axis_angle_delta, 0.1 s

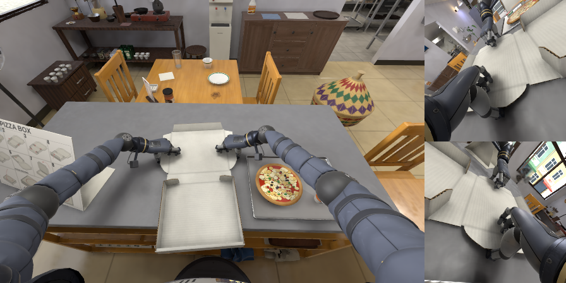R 603 -45 8, 4 24 -97, 15 96 25, 29, tips 17 16 107, 16 77 107, 6 44 74, -10 40 66, -21 39 59. L 575 213 7, 9 -23 -97, -36 90 -24, 30, tips 16 -16 107, 16 -78 107, 6 -44 74, -10 -40 66, -21 -39 60. Base. Camera 128 3 679, 64 2 -77, 4 -100 0

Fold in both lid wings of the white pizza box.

right position: -0.1 0.1 -0.3; rotation: -0.99 0.14 0.06 8.7; gripper: 2.8; thumb: -0.1 0.1 -0.1; index: 0.0 0.0 0.1; middle: -0.1 0.0 0.0; ring: 0.0 0.0 0.0; little: 0.1 0.0 0.0
left position: -0.1 -0.1 -0.3; rotation: 0.93 0.37 -0.06 9.0; gripper: 2.8; thumb: -0.1 -0.1 -0.1; index: 0.0 0.1 0.0; middle: 0.0 0.0 0.0; ring: 0.0 0.0 0.0; little: 0.0 0.0 0.0
base: 0.0 0.0 0.0
